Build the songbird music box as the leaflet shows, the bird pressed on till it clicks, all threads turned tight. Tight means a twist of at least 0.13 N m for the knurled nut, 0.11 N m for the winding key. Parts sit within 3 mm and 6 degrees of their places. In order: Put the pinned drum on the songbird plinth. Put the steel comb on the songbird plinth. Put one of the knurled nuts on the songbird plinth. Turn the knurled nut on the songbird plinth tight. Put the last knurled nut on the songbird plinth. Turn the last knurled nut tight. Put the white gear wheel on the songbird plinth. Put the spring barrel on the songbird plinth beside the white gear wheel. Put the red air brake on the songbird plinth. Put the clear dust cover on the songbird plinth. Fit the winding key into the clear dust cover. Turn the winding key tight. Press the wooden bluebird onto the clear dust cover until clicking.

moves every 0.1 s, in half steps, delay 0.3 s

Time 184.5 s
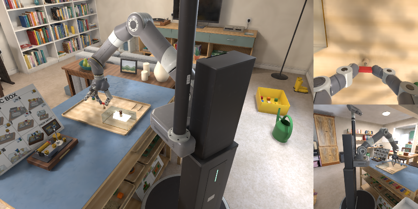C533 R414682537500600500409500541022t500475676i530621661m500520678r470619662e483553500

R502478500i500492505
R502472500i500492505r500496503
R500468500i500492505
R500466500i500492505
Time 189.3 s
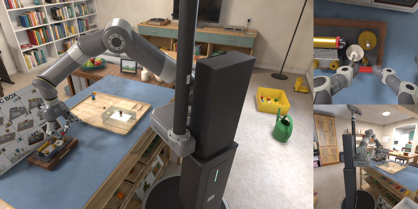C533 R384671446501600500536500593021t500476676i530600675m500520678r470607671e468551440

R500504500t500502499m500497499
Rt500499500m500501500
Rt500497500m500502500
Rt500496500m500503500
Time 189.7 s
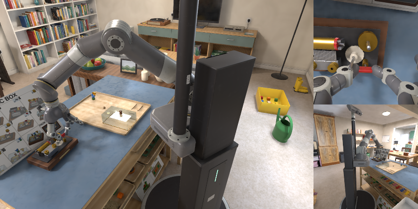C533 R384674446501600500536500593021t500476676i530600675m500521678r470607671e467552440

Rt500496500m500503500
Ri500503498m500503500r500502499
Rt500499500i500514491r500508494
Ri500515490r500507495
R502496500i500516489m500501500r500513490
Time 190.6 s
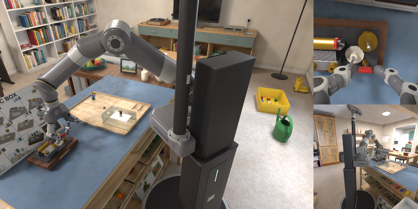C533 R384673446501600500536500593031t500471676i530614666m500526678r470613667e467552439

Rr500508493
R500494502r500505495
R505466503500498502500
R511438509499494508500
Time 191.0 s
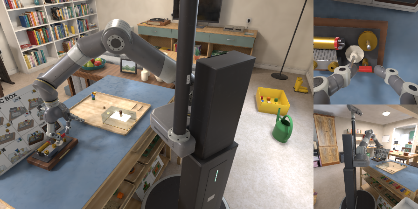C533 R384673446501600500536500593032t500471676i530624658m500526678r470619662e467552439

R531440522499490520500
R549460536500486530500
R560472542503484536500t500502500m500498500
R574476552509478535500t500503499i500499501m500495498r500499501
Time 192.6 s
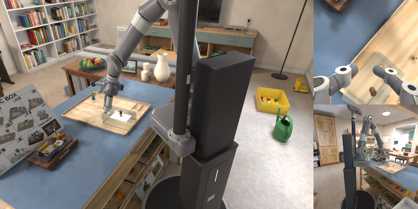C533 R434657485469595502474489596028t500473676i530623659m500524678r470625657e519518460

R539516535488488502500
R527524522494492503500
R516518510
R505506503500498500500
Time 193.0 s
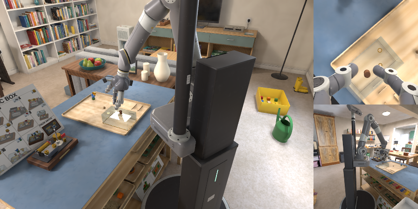C533 R446657494471595489461499592028t500473676i530623659m500524678r470625657e522519465

hold
R500500500
R500504500
R500522502502498500500
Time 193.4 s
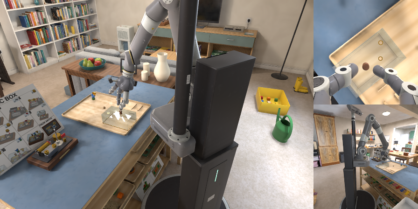C533 R450661497470594485457500590028t500473676i530623659m500524678r470625657e521519469

R500540502502496500500
R500542502
R500536502
R502526500
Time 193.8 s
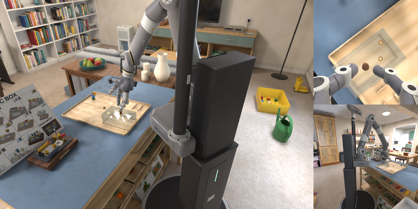C533 R450663498470594486457500590028t500473676i530623659m500524678r470625657e519520470

R500516498
R500510500
R500506500
hold
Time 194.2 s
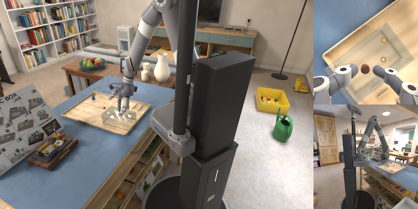C533 R450671498471594485455500590028t500473676i530623659m500524678r470625657e514523476

Rt500504500i500502498m500495500
R500502502
Rt500504500m500494500
R500502502t500505500m500494500
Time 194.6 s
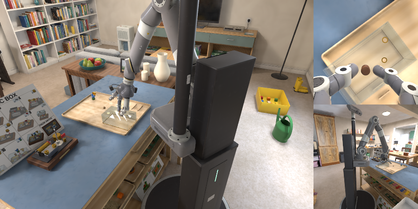C533 R450672498471594485456500590027t500473676i530623659m500524678r470625657e513523477

Rm500494500
Rt500505500m500499500
Rt500505500
Rt500503499m500493497r500499501
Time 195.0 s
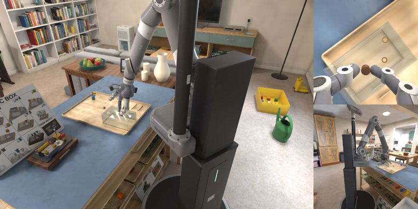C533 R450672498471594485455500590018t500477676i530622659m500518679r470625657e513523477

Rt500509496i500499500m500481492r500496504
Rt500515493i500495504m500471486r500493506
Rt500517492i500492506m500470485r500492507
R500496500t500517493i500493505m500471486r500490508
R500490500i500496503r500492506
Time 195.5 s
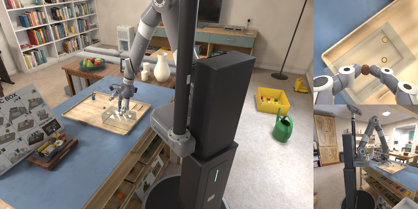C533 R450672498471594485456500590013t500480675i530620661m500516678r470624658e513523477

R500482500i500499501r500493505
R502476500t500511496i500501500m500479491r500495504
R500468500t500506498m500487495
R500462500t500508497m500484494
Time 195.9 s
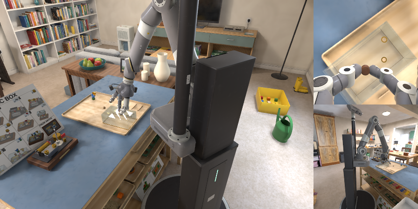C533 R450671498471594486455500590011t500481675i530607671m500515678r470612667e514523476

R500464500t500510496m500481492
R500470500t500513495m500478490
R500482502t500515494m500475489
R500492500t500516493m500473487
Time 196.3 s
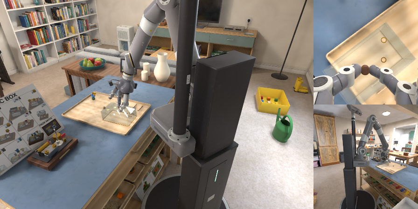C533 R450664498470594486455500590013t500480675i530607671m500516678r470607671e518521472

Rt500517492m500472486
hold
R495496497t500517493
R475484479500510498500
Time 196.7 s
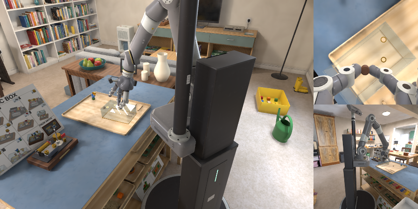C533 R450661498471594486456500590012t500480675i530607671m500515678r470606671e520520469

R452472458499520496500
R438468446501528496500
R436472444501532496500
R436476446501534496500
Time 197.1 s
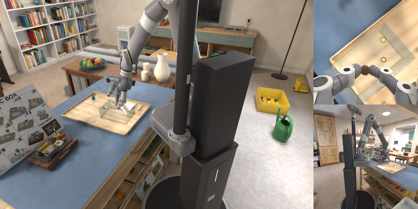C533 R446659495471595487460501592011t500480675i530607671m500515678r470606671e520519468

R436478446501536496500
R438478446499536496500
R438478446499538496500
R438480446502540498500
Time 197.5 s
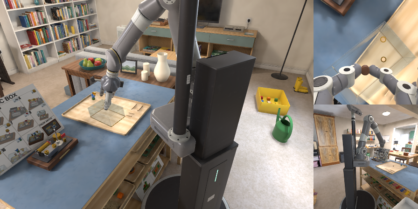C533 R432653483472596495484501599011t500480675i530607671m500515678r470606671e519519461

R436480444504542499500
R433480441502544500500
R426476436502550502500
R420476432504554501500
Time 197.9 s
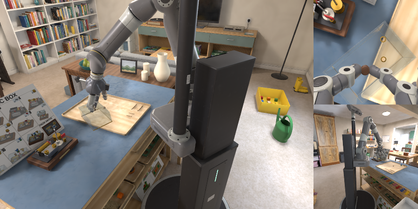C533 R418649471475597503513500599011t500480675i530607671m500515678r470606672e513520456

R413476425505556503500
R408478422505558507500
R406480420507556509500
R406488418507552509500e426564419
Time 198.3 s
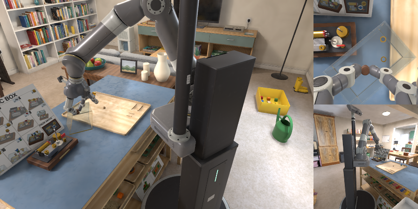C533 R401644457479597515550498587011t500480675i530607671m500515678r470606672e502524447

R408506420505544509500e424576422
R417528427505538509500
R450560457503524508500
R482584486
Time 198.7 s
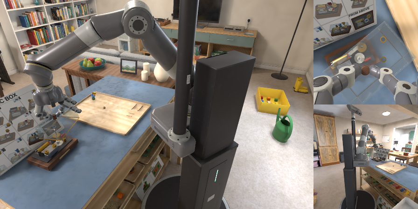C533 R381641439482595527581498559011t500480675i530607671m500515678r470606672e486536431

R499578504501500504500
R501556504
R502530500
hold
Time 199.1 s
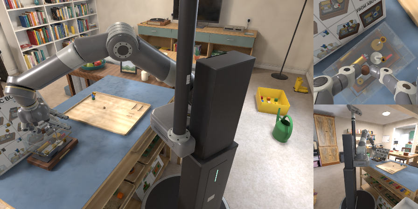C533 R372655431484593532589500546011t500480675i530607671m500515678r470606672e474551420

hold
hold
R500506502500502498500
R500512502500504498500
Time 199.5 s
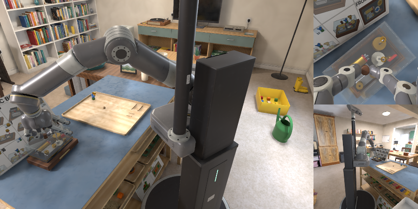C533 R372661431483593532589501546011t500480675i530607671m500515678r470606672e472553419

R500512502
R502508500
R502506500
R500508500
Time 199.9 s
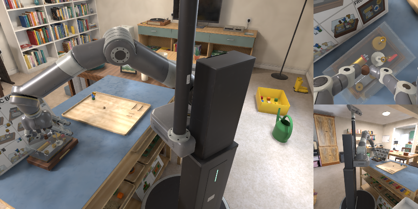C533 R372663432484593532589500545011t500480675i530607671m500515678r470606672e471555419

hold
R502500500
hold
hold
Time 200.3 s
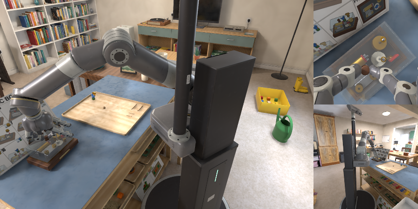C533 R372665432484593532589500545011t500480675i530607671m500515678r470606672e471555418

R500502500
R500508500t500513495i500501500m500479490r500501499
Rt500504498m500492497r500501500
Rt500499500m500501500
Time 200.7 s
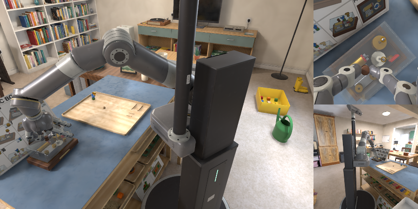C533 R372665432484593532589500545011t500480675i530607671m500515678r470606672e471555418

Rt500498500i500501500m500502500r500502499
Rt500497500i500498502m500503500
Rt500496500m500504500r500499501
Rt500496500i500499501r500499500
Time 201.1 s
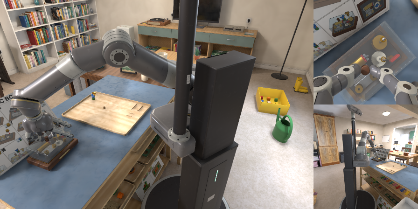C533 R372666432484593532589500545014t500479675i530607671m500517678r470606672e470556418

Rt500496500m500503500
Rt500496500m500503500
Ri500502499
hold
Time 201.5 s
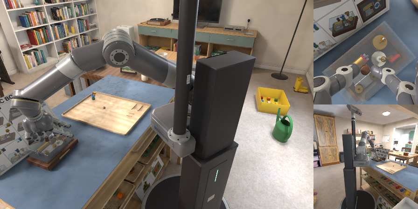C533 R372666432484593532589500545021t500476675i530605672m500520678r470605672e470556418

R500498502
R500496502
R500496500t500498501i500518485r500525482
Rt500502500i500517487m500495498r500523483
R500498500t500498501i500517486m500500499r500522483
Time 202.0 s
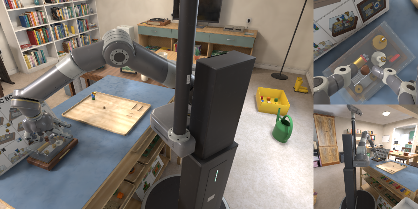C533 R372666432484593532589500545026t500473675i530606672m500522678r470600675e470556418

Rt500502500i500508493m500496499r500509492
Rt500504499i500499500m500494498r500501499
Ri500494504r500496504
R500482502t500501501i500503497m500505502r500503497
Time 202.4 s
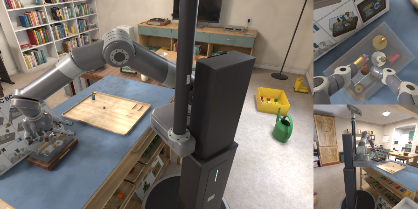C533 R372665432484593532589500545024t500473675i530620661m500520677r470618662e470556418

R501450508m500508502
R505436536494494503500i500510492m500509503r500509492
R511452581487488506500m500504501
R516476615482486513500t500505500i500509492m500496500
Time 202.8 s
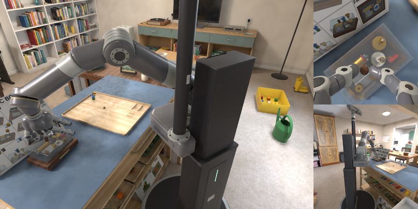C533 R372662432484593532589500545020t500475675i530613667m500518677r470617664e471555419

R517492625476482519500
R519502623479480521500m500494500e534450602
R517508621485480522500t500504499i500504496m500494498r500499501e526468585
R515514619494482517500t500501500i500505496m500498500r500501500e516484572
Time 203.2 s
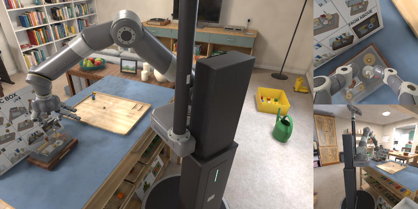C533 R374654450475595521585511552023t500476676i530619662m500522678r470624657e477543431

R515516621503484510500e506496570
R515516621509484505500e499502569
R515518621512484500500i500504496
R515518619516484498500
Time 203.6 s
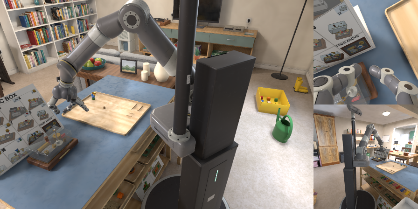C533 R377656476460591509574526562014t500480676i530620661m500517677r470624657e483536450

R513518619518486498500
R513516619516486496500i500504496
R513516619516486496500
R515518619515486494500
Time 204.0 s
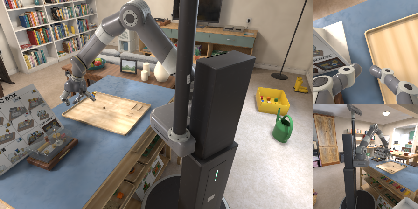C533 R379660503459590513565519574015t500479676i530622660m500518678r470625657e482537464

R513516619515486490500
R511514620510486486500
R513516619503486481500
R512516617499488478500
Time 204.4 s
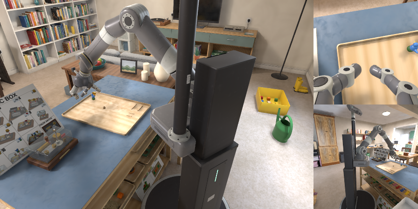C533 R382663530461590519557507582015t500479676i530622660m500518678r470625657e480542477

R509516608495488478500
R508516598491488481500
R508516590490490487500
R507518582493492491500
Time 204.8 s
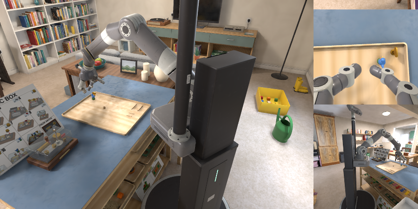C533 R385667556473595517548498588015t500479676i530622660m500518678r470625657e476554491

R507520568495494495500
R504528546498496498500
R502526528498498500500
R500514512
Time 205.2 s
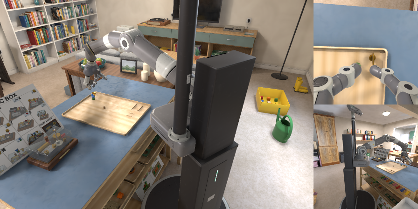C533 R387671574482598509541499591015t500479676i530622660m500518678r470625657e472573506

hold
hold
hold
R494504499502498498500t500501500i500503497m500498500
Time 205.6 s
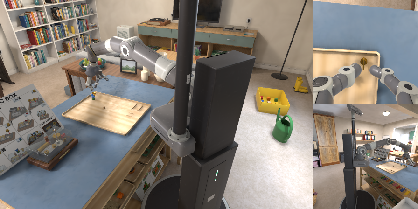C533 R387675580483598507540501592015t500479676i530622660m500518678r470625657e471584511

R490508497502496498500t500504499i500501499m500494498r500497503
R492522497500496498500t500501500i500503497m500498500r500499500
R498530500t500504499i500502498m500495498r500498502
R500536502t500500501i500505496m500502501r500501499
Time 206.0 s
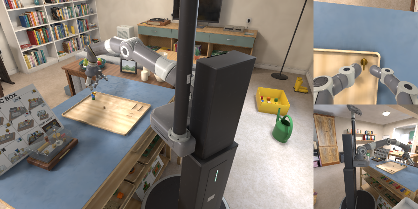C533 R386676579483598508539500592014t500480676i530621660m500517678r470625657e471585511

R500532500m500502501r500504496
R500526500r500503497
R500518500i500502498r500503497
R500510500r500504496
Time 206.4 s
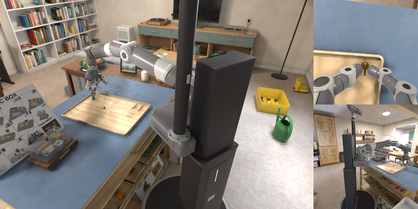C533 R386682579484598507538500593009t500482676i530622660m500514677r470622659e469590511

R502506500
Rt500500499
R500500500
Rt500505500m500496500r500503497
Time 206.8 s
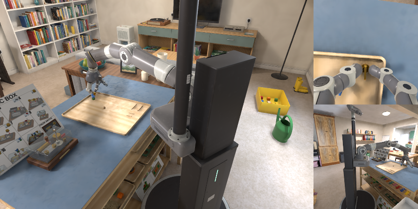C533 R386686579484598507538500593011t500481676i530625657m500516678r470622660e469592512

Rt500505500m500495500
Rm500495500
Rt500505500m500495500
Rt500505500m500495500
R500494500t500501499m500498499
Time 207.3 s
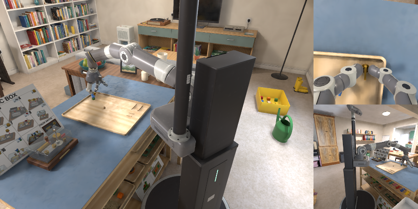C533 R386686579484598507538500593006t500484676i530625657m500514678r470621660e469592512

R500490500t500504498i500497503m500493497r500502498
R500482500t500507496i500493506m500488494r500498502
R500476500t500508496m500487493r500494505
R500468500t500509497i500493506m500487494r500492506
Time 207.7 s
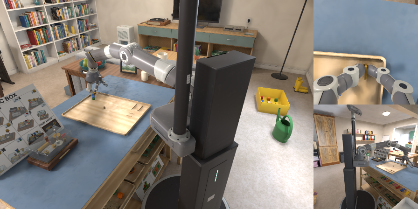C533 R386686579484598507538500593001t500487677i530625657m500511679r470621660e469592512

R502466500t500508497i500492506r500492506
R502466500i500492506r500493505
R500468500i500492506r500494504
R500482500i500492505r500495503
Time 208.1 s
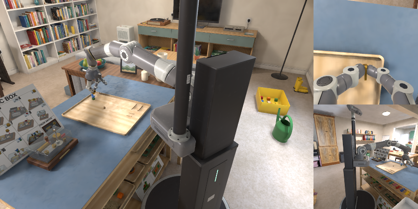C533 R386681579484598507538500593000t500488675i530618662m500510678r470616665e469589511

R500494500
Ri500497502r500496502
Ri500496502r500495503
R499498496i500495503r500495503
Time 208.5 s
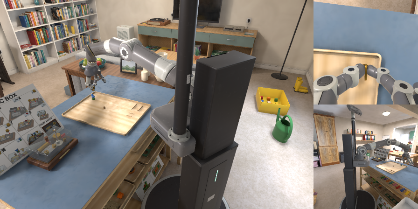C533 R386675579484598507538500593000t500488675i530610669m500510678r470608670e470586511

R498488468502492502500i500497502r500495502
R493476438506484503500i500497501r500497501
R493472424511480507500
R493482424514480510500i500499500r500496502
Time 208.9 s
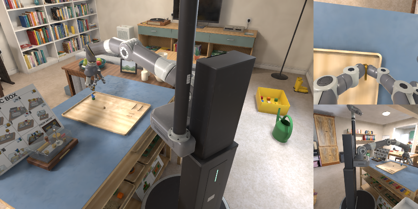C533 R386675578484598507537499593000t500488675i530603673m500510678r470602673e470586511

R496488426514480512500i500497501
R494486414518476514500i500495502r500496502e530420455
R493484404522470515500
R491482390522464513500
